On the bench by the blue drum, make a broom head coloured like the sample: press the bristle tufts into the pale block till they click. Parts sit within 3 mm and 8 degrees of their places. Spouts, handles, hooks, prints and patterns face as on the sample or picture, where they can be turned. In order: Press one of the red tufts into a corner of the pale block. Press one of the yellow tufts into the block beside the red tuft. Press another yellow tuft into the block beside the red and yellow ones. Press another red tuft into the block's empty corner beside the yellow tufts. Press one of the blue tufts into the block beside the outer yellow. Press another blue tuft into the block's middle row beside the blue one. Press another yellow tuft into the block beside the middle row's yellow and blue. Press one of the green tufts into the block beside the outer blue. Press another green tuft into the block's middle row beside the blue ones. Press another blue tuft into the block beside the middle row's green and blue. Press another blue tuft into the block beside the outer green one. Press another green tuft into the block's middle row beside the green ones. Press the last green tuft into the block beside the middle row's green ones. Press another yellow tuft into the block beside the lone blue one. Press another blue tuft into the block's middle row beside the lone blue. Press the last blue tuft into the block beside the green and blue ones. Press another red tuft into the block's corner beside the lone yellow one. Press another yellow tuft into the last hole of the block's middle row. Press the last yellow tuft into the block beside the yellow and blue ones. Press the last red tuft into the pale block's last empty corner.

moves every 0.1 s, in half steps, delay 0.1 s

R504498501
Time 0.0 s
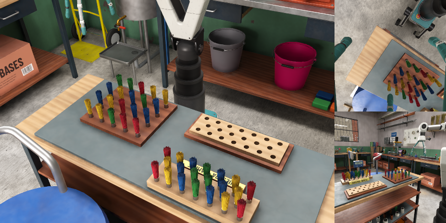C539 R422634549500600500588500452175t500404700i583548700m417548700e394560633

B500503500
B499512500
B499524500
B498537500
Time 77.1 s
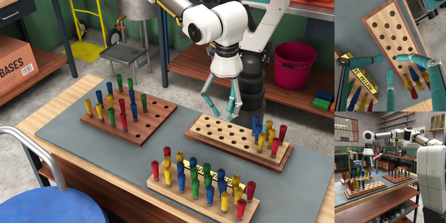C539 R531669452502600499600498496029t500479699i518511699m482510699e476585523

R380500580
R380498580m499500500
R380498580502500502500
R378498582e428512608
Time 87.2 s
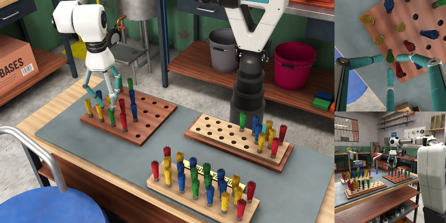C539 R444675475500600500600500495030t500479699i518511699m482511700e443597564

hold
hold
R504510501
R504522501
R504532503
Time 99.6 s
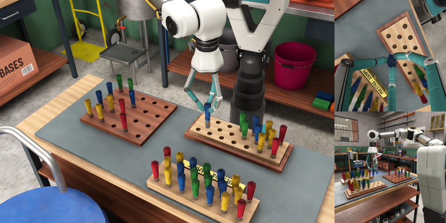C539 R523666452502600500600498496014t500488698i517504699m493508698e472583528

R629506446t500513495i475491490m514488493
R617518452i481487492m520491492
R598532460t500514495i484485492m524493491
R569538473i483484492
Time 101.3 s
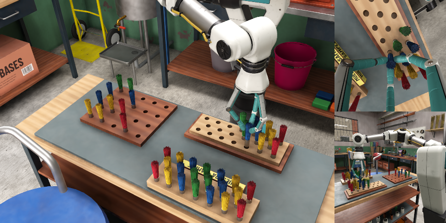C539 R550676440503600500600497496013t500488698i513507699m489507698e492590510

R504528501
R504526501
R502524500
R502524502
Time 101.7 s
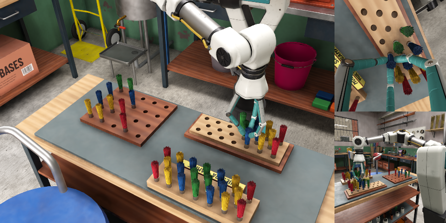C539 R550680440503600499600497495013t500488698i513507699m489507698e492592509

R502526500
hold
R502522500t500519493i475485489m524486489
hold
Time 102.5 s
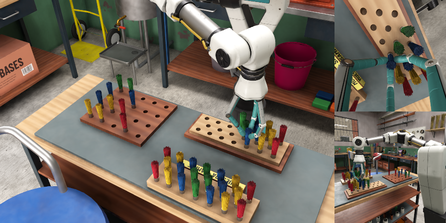C539 R550680440503600499600497495015t500488698i513508698m489507698e492592509

R504498503t500498500i501500500m499501500
R504492503500500502500t500498500i501501500m499501500
R504486503t500498500i502501500m498501500
R502474500t500497500i503502500m497502500
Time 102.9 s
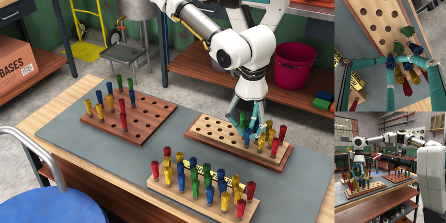C539 R550680440503600500600497495019t500485698i515509699m487508699e492592509

R500460502i501501500m498501500
R488444510t500497500i501501500m498501500
R471436521t500497501i501500501m498501501
R439448541t500497501m497501501e446464546
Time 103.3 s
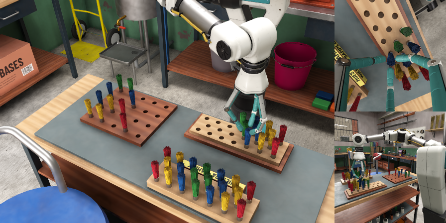C539 R549674441502600499600498496025t500482698i517510699m484509699e492590510

R408466562i501500501
R387484576t500498501
R378494582502500502500
R376498582
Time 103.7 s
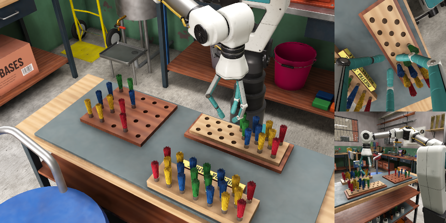C539 R532669451502600499600498495029t500479700i518510700m482510699e477584523

R376498582
R378498582
R378498584
R376498584
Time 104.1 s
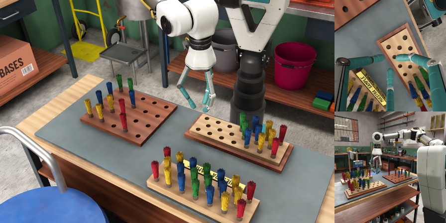C539 R512669464501600499600499496029t500478700i518510700m482510699e462584538

R376498584e423514613
R376498582
R376498582
R376498582
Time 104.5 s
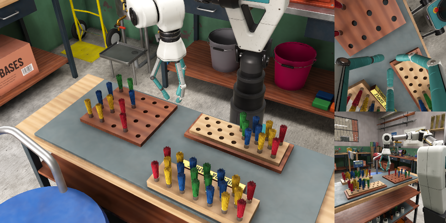C539 R492669477502600499600498495029t500478700i518510700m482510699e450586556

R376498584502500502500
R378500584e457530614
R380500582
R390508574
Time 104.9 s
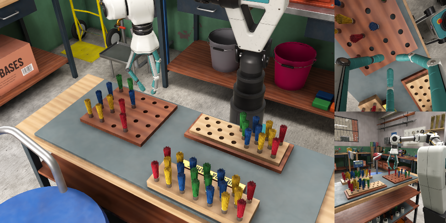C539 R472669490501600499600499496029t500478700i518510700m482510699e443591575

R406518563502500502500
R437528543
R465532524
R488526510
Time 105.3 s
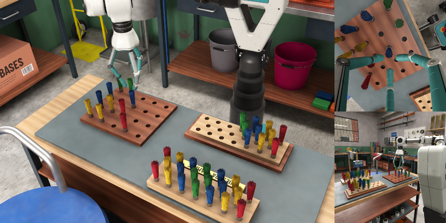C539 R460673498501600500600499496029t500478700i518510700m482510699e440596585

hold
hold
hold
hold
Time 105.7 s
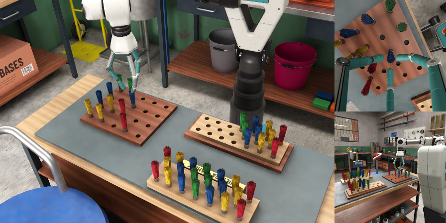C539 R459675499500600500600500496029t500478700i518510700m482510699e439597585

R504510503
R504522503
R504530503
R504532501t500503500i497499500m502499500
R504526501t500506500i495497500m504498500
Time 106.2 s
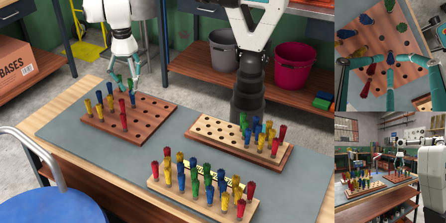C539 R459678499500600500600500495029t500478700i518510700m482510699e439599585

R504518501m504498500
R504510501t500506500i495497500m504498500
Rt500504500m504498500
R504498501t500506498i492496497m507496498
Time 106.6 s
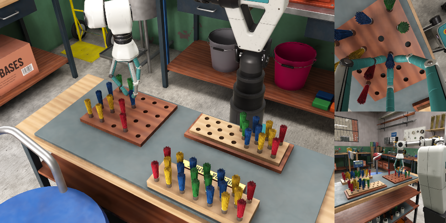C539 R459682499500600500600500496018t500485700i513507700m486508700e439600585

R502494500t500513495i483490492m517490493
R502482500t500519492i476486488m523486489
R504466501t500517493i478487490m522487490e503488507
R506440499t500518493i476486489m525486489e507474504
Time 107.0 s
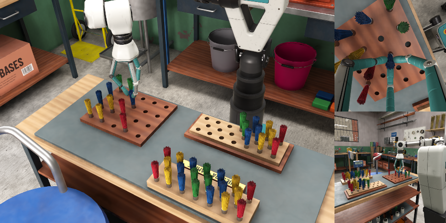C539 R459681499500600500600500496014t500487699i511507699m487507699e439600585

R517422495t500519493i475484488m526485488e510466500
R546420483m526484487e515462476
R581432469i474484487
R612456457
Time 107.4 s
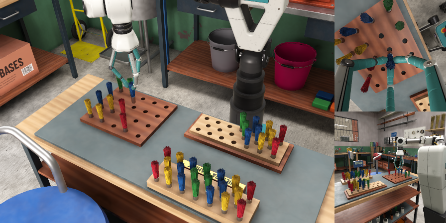C539 R461671498500600500600500495014t500488698i511507699m488508699e440595585

R628474448
R635488445500500498500
R637494445e535472407
R637498445e541470406
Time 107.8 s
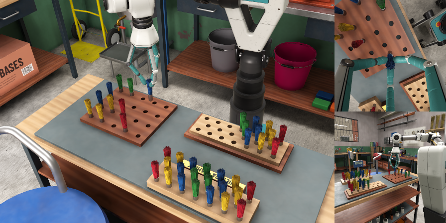C539 R481666489500600500600500496014t500488698i511507699m488507699e446587568

R637498445498500498500e547472405
R637498447e553474404
R637500447e558480403
R637498445498500498500e564482402
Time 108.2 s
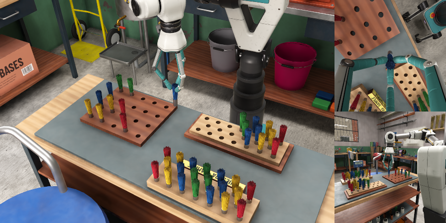C539 R500666481501600500600499496014t500488698i511507699m488507699e452583556

R637500445e568486403
R637502445499500496500e571492406
R635506447e577494409
R621518454
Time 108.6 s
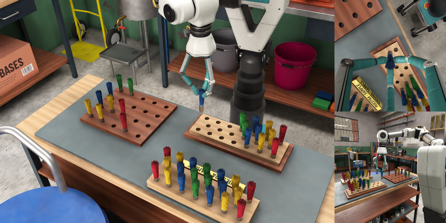C539 R523666471502600500600498496014t500488698i511507699m488507699e466579536

R603530461
R572536473
R546536483
R524526492
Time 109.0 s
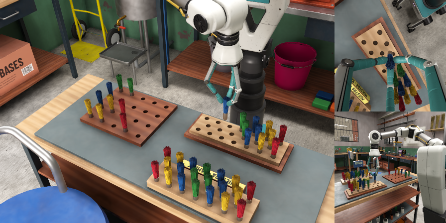C539 R539671465503600500600497496014t500488698i511507699m488507699e475581526

hold
Rm527485487
hold
hold
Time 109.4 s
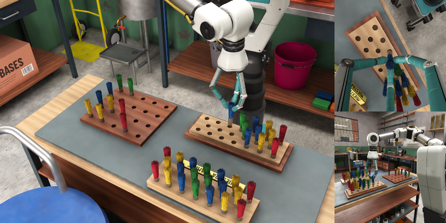C539 R540673464503600500600497496014t500488698i511507699m488508699e476581525

R502504502
R502508502
R502514500
R502518500
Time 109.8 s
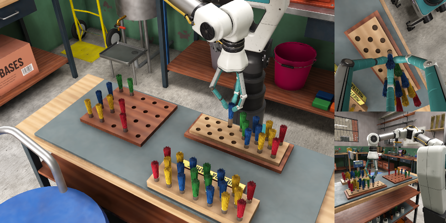C539 R540674465503600499600497496014t500488698i511507699m488508699e475582525

R502524500
R502530500
R502530500
R504528501
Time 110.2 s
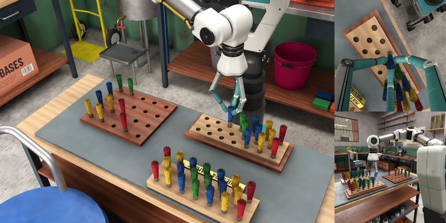C539 R540678464503600500600497496014t500488698i511507699m488508699e475584524

R504526501
R504528503
R502528500t500518493i474486488
Rt500520492i474485488m525485488
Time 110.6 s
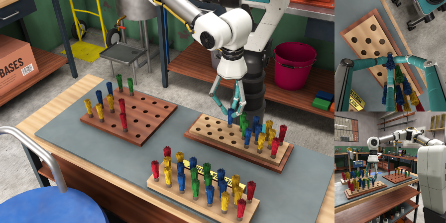C539 R540680464503600499600497495013t500488698i511506698m488507698e475585523

hold
hold
R502524500
hold
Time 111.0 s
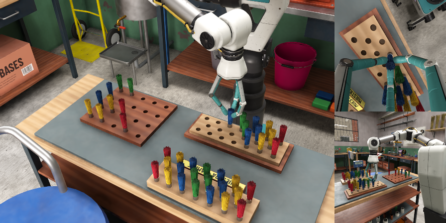C539 R540680464503600499600497495013t500488697i511506698m488507697e475585523

R502522500t500515495i480489492m519489493
R502512500t500505499i493496498m507496498
R502502500t500499500i500500501m499500500
R502500500t500499500i501500500m499500500
R504498501t500498500i501500500m499501500
R504490503t500498500i501501499m498501500
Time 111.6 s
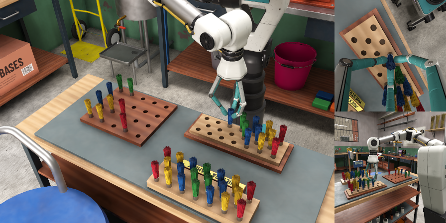C539 R540681464503600499600497496017t500486698i513507699m487508698e475585523

R504484503t500498500i501501500
R504474503
R502462502
R490448508t500498501i502501501m499500501
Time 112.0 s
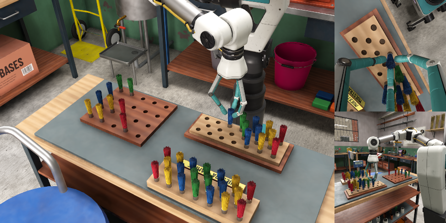C539 R540679464503600500600497496021t500484698i514508698m485509698e475584524

R474438517500500502500t500497501i503502501m498501501
R444448538t500496501i503502501m497501501
R418466555t500497501
R397482567t500498501
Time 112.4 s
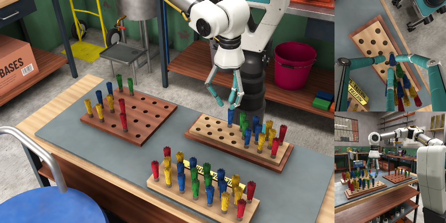C539 R535670467502600499600498496027t500480699i517510699m483510699e470580532

R386492573i501500500e417506600
R383496575
R383498577502500502500
R385500577
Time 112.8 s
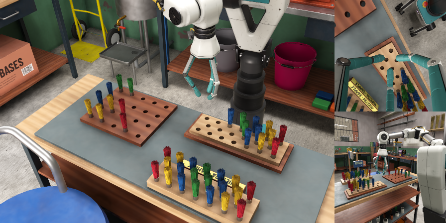C539 R517669479502600499600497496029t500479700i518510699m482510699e457581548

R385498575
R385498575
R385498575e446534620
R383498575502500502500e454534621
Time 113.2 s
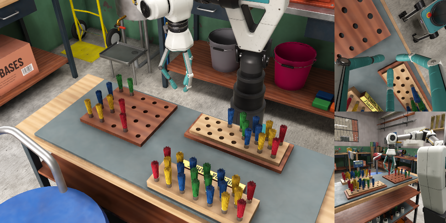C539 R501669489502600499600498495029t500479700i518510699m482510699e449585562

R383498575
R385498575
R385500577502500502500
R383500577
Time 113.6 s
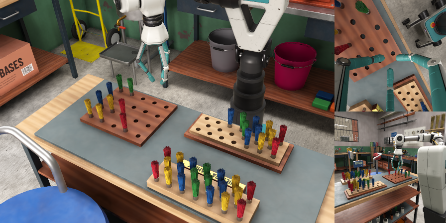C539 R482669501502600499600498495029t500479700i518510699m482510699e442591581

R385502575
R397510567e492548594
R414520556502500502500e495544578
R444528538
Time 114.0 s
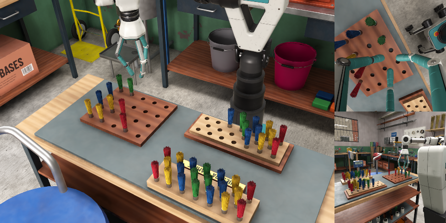C539 R462670514501600499600499495029t500479700i518510699m482510699e439601602

R469530521
R488524510
hold
R502504502500500502500
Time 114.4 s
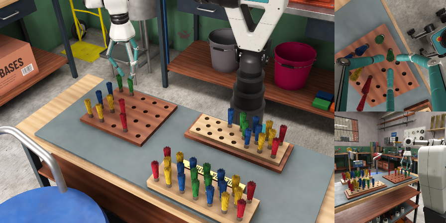C539 R456674518501600500600499496029t500479700i518510699m482510699e438604605

hold
R504498501
hold
R504498501
R504508501
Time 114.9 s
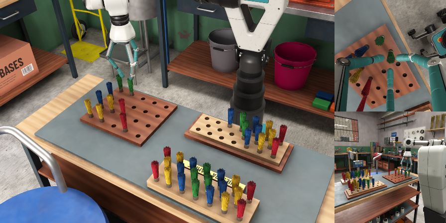C539 R456675518500600500600500495029t500479700i518510699m482510699e438604605

R504522501
R504530501
R504532503t500503500i498499500m501499501
R504526503t500505500i496498500m503498501
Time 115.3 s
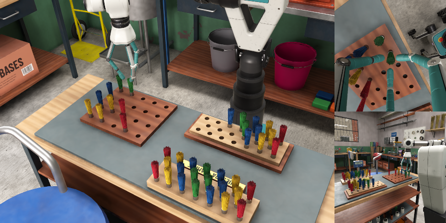C539 R456678518500600500600500496029t500479700i518510699m482510699e438605605

R502518500t500505500i496498500
R502510500t500505500i496498500m505497500
Rt500504500i496498500m505497500
Rt500503499i497498499m504498498
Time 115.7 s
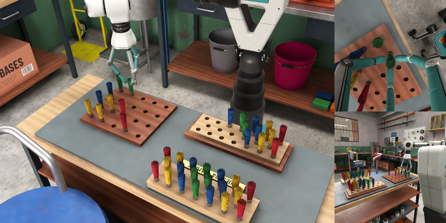C539 R456681518500600500600500496019t500485700i514508699m485508700e438606605

R504494501t500510496i487492495m513493494
R504482501t500517493i478487490m522487490
R504464501t500520492i474485488m526485488
R509438498i474485487
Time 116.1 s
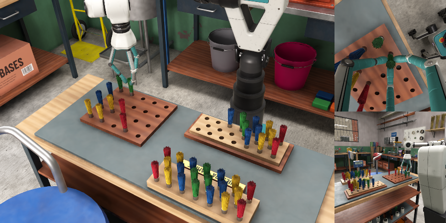C539 R456680518500600500600500495014t500488698i512507699m488507699e438606605

R516418491
R547420468i474485488m526484488
R578434446
R606458425
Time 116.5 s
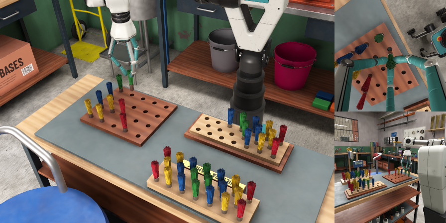C539 R458671516500600500600500495014t500488698i512507699m488507699e438603603

R619476415e516442389
R625490412e521448382
R627494413498500498500e530450379
R627498413e536456379
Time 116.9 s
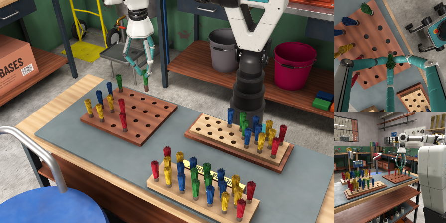C539 R474666504500600500600500496014t500488698i512507699m488507699e441593586

R626498410
R627500413
R626500410498500498500
R628498411
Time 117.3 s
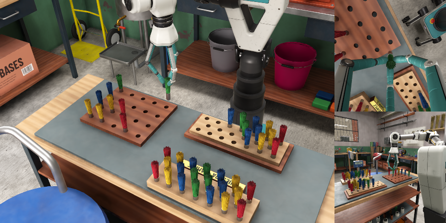C539 R494666490500600500600500495014t500488698i512507699m488507699e447586565

R627498413e568482383
R627498413498500498500e575484386
R627498413e581490389
R625502412498500498500e584500392
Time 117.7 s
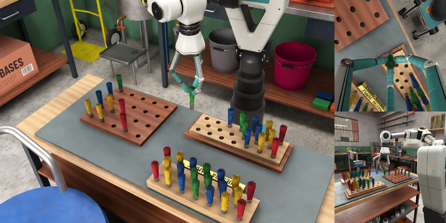C539 R513666476501600500600499496014t500488698i512507699m488507699e458582545

R625506412e587504399
R613518422e583510410
R596528435
R568536454
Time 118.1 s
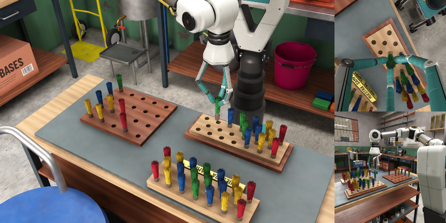C539 R532667462502600500600498496014t500488698i512507699m488507699e473581528

R542538472
R521526486
R509514496
hold
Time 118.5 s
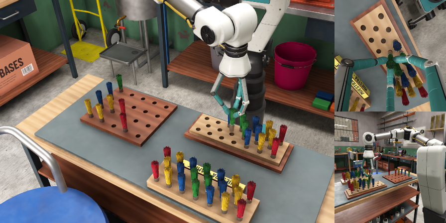C539 R541673455502600500600498496014t500488698i512507699m488507699e480584520

hold
hold
hold
R504502501i473485487m526485488
R504508501
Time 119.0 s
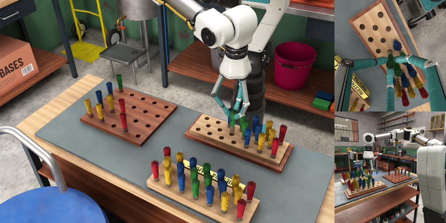C539 R541673455502600500600498496014t500488698i512507699m488507699e479585520

R504514501
R504518501
R502524500
R502528500
